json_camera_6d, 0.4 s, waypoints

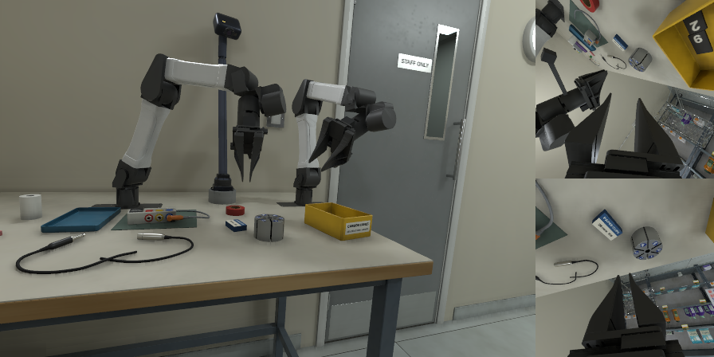R -52 -4 625, 1 91 -41, 99 4 12, 15. L 136 -40 687, -76 50 -42, 65 54 -54, 42. Camera 1057, 5 -99 -12
{"right": {"position": [-0.052, -0.004, 0.625], "rotation": [-0.123, 0.405, 0.906, 0.992, 0.040, 0.116], "gripper": 0.015}, "left": {"position": [0.136, -0.040, 0.687], "rotation": [0.041, 0.677, 0.735, 0.646, 0.543, -0.537], "gripper": 0.042}}

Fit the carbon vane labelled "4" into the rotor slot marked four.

{"right": {"position": [-0.053, -0.003, 0.625], "rotation": [-0.124, 0.404, 0.906, 0.992, 0.042, 0.117], "gripper": 0.015}, "left": {"position": [0.136, -0.040, 0.687], "rotation": [0.041, 0.676, 0.735, 0.645, 0.544, -0.536], "gripper": 0.042}}
